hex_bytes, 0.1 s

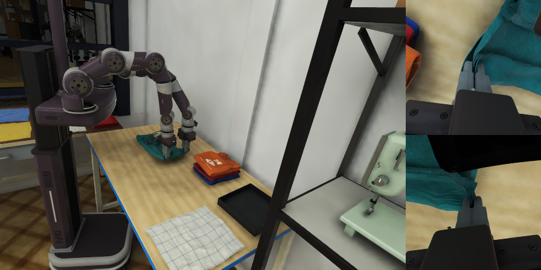R -126 641 1112, 1 100 7, 78 4 -63, 4. L -31 638 1192, -1 100 4, -78 -3 63, 6. Base. Camera 711, 5 41 91, 99 -11 0

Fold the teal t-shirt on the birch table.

80887B78A7E07FB7CBF807F579E7888337EF7B9EC1800800800
